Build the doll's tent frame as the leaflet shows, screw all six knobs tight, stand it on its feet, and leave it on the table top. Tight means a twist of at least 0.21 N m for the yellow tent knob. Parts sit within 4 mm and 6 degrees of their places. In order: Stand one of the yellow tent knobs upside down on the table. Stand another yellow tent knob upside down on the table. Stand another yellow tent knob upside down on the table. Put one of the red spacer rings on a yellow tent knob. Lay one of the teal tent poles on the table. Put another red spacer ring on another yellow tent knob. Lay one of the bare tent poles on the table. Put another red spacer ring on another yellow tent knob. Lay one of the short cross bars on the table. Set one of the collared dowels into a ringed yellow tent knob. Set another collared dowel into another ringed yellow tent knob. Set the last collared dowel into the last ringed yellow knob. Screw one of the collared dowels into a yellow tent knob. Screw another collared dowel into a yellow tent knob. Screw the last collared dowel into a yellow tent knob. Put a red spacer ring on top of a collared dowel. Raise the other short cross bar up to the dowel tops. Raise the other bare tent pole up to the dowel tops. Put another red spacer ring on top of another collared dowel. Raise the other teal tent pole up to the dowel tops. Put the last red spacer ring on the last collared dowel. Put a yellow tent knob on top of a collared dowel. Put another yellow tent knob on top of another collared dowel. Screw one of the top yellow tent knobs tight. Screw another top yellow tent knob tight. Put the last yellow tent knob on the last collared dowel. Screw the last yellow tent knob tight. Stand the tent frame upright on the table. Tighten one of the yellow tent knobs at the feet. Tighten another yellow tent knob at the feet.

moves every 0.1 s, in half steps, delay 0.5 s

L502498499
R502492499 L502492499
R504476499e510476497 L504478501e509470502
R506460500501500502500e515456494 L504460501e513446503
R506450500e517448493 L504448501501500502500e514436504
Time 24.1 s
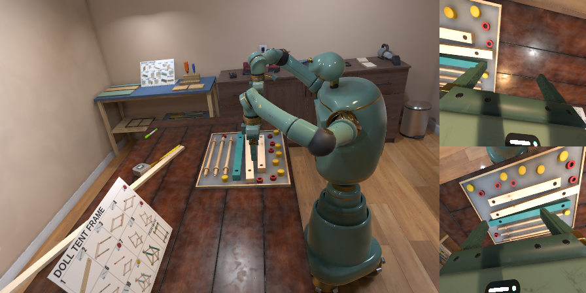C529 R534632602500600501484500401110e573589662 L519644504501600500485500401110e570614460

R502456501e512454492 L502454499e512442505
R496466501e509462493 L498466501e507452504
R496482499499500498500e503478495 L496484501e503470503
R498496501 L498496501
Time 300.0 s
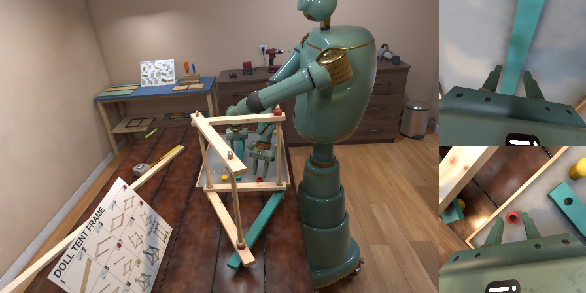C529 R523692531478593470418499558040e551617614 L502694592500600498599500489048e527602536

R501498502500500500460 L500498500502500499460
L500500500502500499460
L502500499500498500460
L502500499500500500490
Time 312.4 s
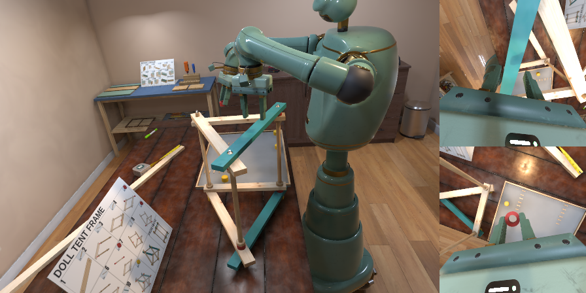C529 R488606561467593486459499591028e543564631 L518587458501600499414501551048e576556426

R486476510
R497494503501502502500
hold
hold
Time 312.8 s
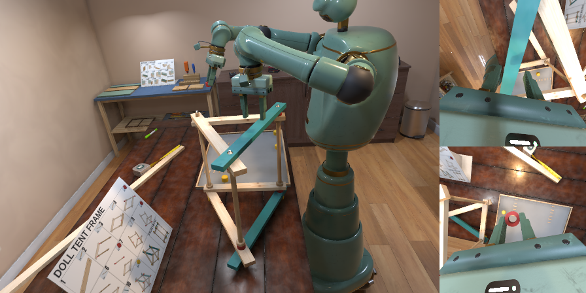C529 R476586568465593490473500596028e544552625 L518587458501600499414501551048e576556426

R502500499 B500502500
B500507500
R501500498 B500514500
B500521500
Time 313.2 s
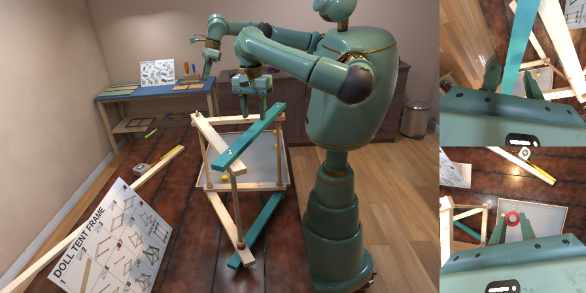C529 R473581570463593492476499597028e545548621 L518587458501600499414501551048e576556426

B500527500
B499533500
B499538499
B500542499
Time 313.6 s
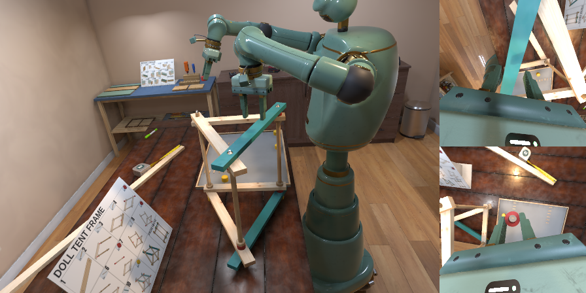C529 R473581568463593492476499597028e545548620 L517587457501600499414501551048e576556424

B500545500
B500547500
B500548499
B499546499
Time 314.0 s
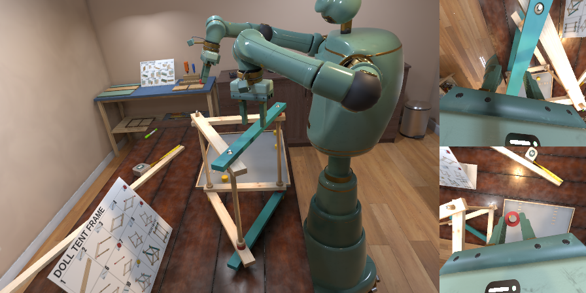C529 R471581556463593492476499597028e544548609 L516587444501600499414501551048e575556413

B499544500
B500541500
B500536500
B500531500
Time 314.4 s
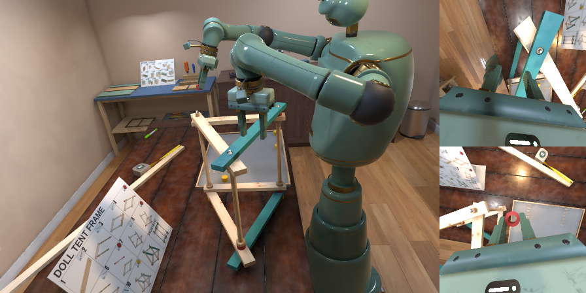C529 R469581536463593492476499597028e542548590 L514587425501600499414501551048e573556395

B500525500
B500517500
B500510500
hold
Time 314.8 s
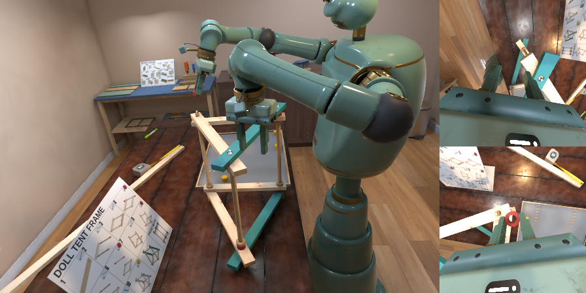C529 R468581518463593492476499597028e540548572 L512587407501600500414501551048e571556376

hold
hold
hold
hold
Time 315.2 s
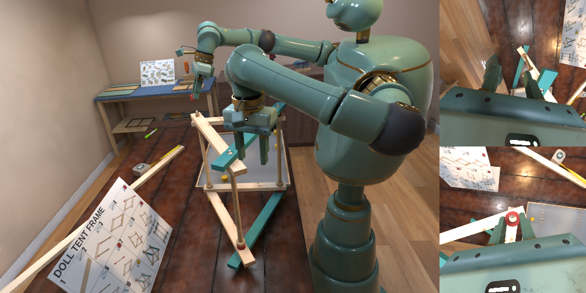C529 R467581508463593492476499597028e539548561 L511587397501600500414501551048e570556365

hold
hold
hold
hold
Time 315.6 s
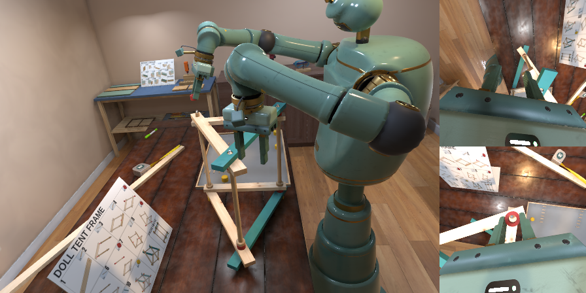C529 R467581509463593492476499597028e539548560 L511587397501600499414501551048e570556364

hold
hold
hold
hold
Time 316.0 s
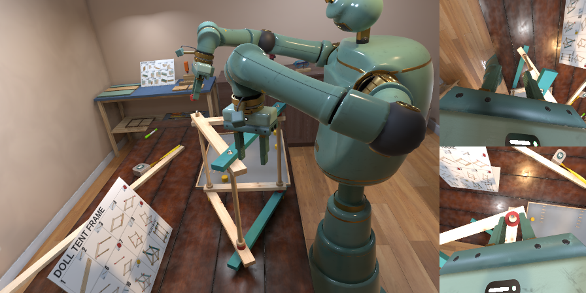C529 R467581509463593492476499597028e539548560 L511587397501600499414501551048e570556364

hold
R503528495
R504554491500498500500
R502556493
R499542498
R500530500
R502520499
R502510501
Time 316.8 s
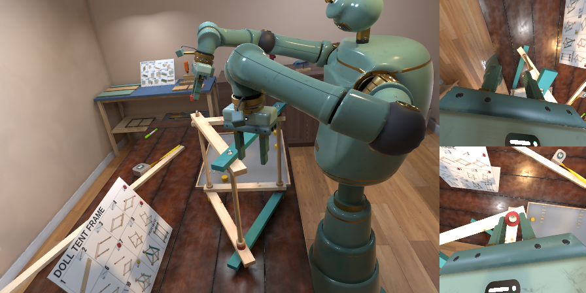C529 R467583508463593492477499597028e539549561 L511587397501600499414501551048e570556365

R502504501
hold
hold
R500504500
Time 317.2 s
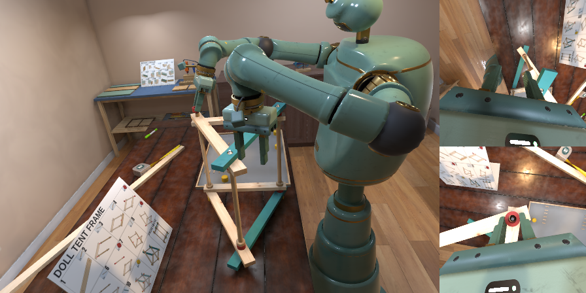C529 R467593507463593492475499597028e538555562 L511587397501600499414501551048e570556365

R500510500
R500512500
R500510500
R502506501
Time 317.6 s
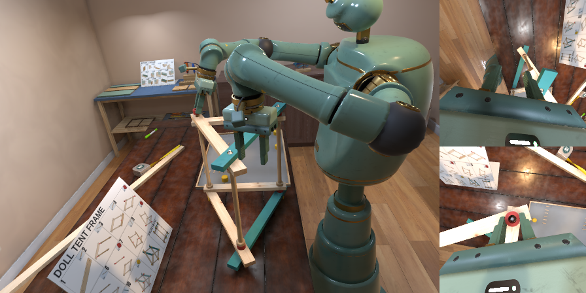C529 R467595507463593492476499597028e537555563 L511587397501600499414501551048e570556365

hold
R500500500
R500500500
R502500499500500500512
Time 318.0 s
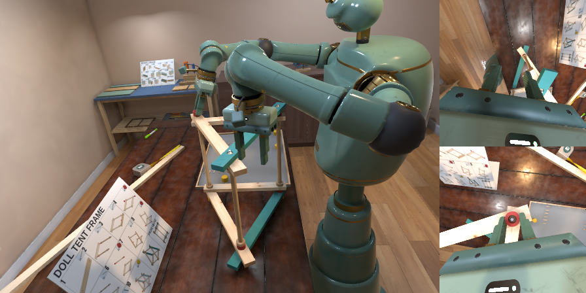C529 R467597507463593492475499597028e537556563 L511587397501600499414501551048e570556365

hold
hold
hold
R501496502 L505502503500500500495
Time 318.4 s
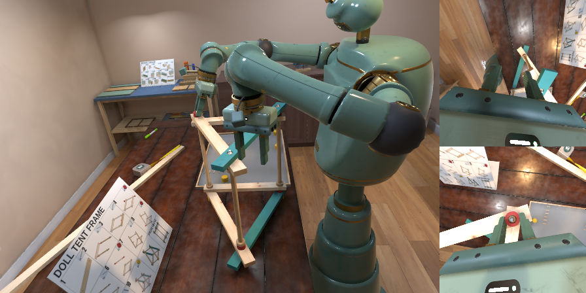C529 R467597507463593492475499597028e537557563 L511587397501600499414501551048e570556365

R501478502 L522512511
R502460499 L539524520
R504452499 L547528526
R502456499 L544528525
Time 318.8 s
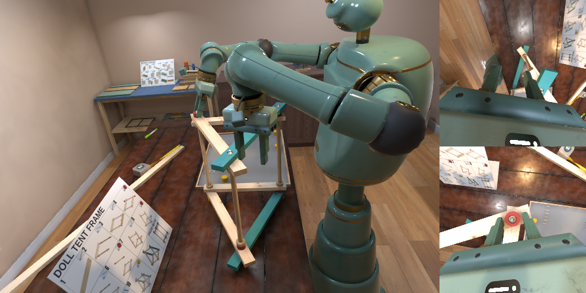C529 R467598507463593492475499597040e537557563 L511587397501600499414501551048e570556365

R500472500 L529518515
hold
hold
hold
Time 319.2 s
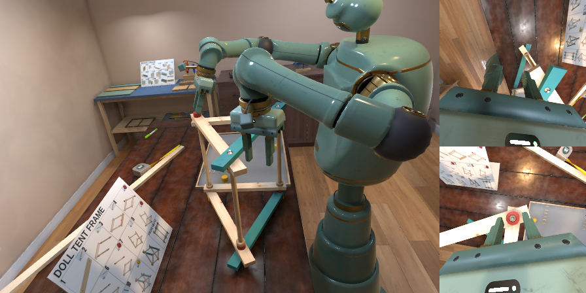C529 R467592507463593492475499597040e538555563 L516591400501600499414501551043e572558363

hold
hold
R502498501
R502498501
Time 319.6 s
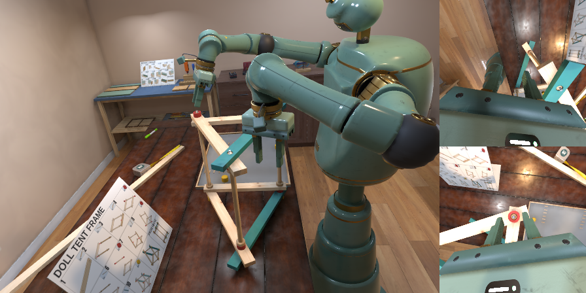C529 R467588507464593492476499597040e538551561 L521594403501600499414501551043e575561362

hold
hold
hold
B499498500
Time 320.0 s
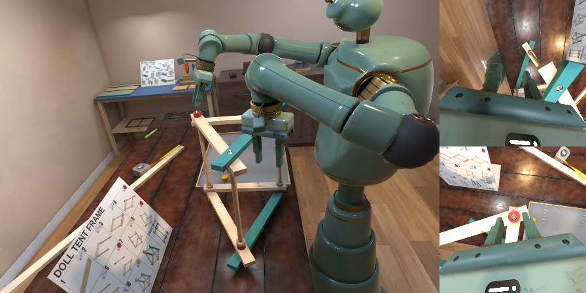C529 R467588507463593492476499597040e538551561 L521594403501600499414501551043e575561362

B497493500
B494487500
B492481500
B490476500
B488471500
B486467500
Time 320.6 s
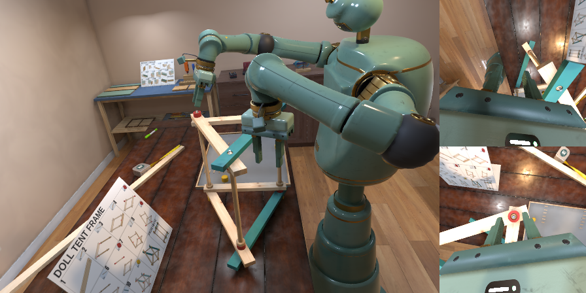C529 R467588508464593492476499597040e539551562 L521594403501600500414501551043e575561363

B484463500
B483460499
L503498503 B482456499
B481453500
